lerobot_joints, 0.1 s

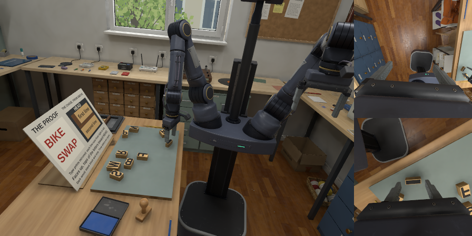R joints 24 10 0 141 -43 28 -66, 253 -304 69, 0 0 -100, 98 -18 0, 64. L joints -16 15 0 69 -20 101 13, 443 220 414, 0 0 -100, 0 -100 0, 110. Torso joints 573. Base. Camera 1176 -52 667, -87 -21 -45, -28 96 8
{"right_j1.pos": 24.0, "right_j2.pos": 9.8, "right_j3.pos": 0.0, "right_j4.pos": 140.9, "right_j5.pos": -43.0, "right_j6.pos": 27.6, "right_j7.pos": -65.5, "right_grip.pos": 58, "left_j1.pos": -16.3, "left_j2.pos": 14.9, "left_j3.pos": -0.2, "left_j4.pos": 69.5, "left_j5.pos": -19.5, "left_j6.pos": 100.8, "left_j7.pos": 13.3, "left_grip.pos": 100, "t1.pos": 573.5, "forward.pos": 0.0, "left.pos": 0.0, "turn_left.pos": 0.0}

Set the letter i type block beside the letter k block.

{"right_j1.pos": 24.7, "right_j2.pos": 11.0, "right_j3.pos": -0.8, "right_j4.pos": 140.6, "right_j5.pos": -44.2, "right_j6.pos": 26.4, "right_j7.pos": -65.5, "right_grip.pos": 58, "left_j1.pos": -16.4, "left_j2.pos": 14.9, "left_j3.pos": -0.2, "left_j4.pos": 69.4, "left_j5.pos": -19.5, "left_j6.pos": 100.8, "left_j7.pos": 13.3, "left_grip.pos": 100, "t1.pos": 573.4, "forward.pos": 0.0, "left.pos": 0.0, "turn_left.pos": 0.0}
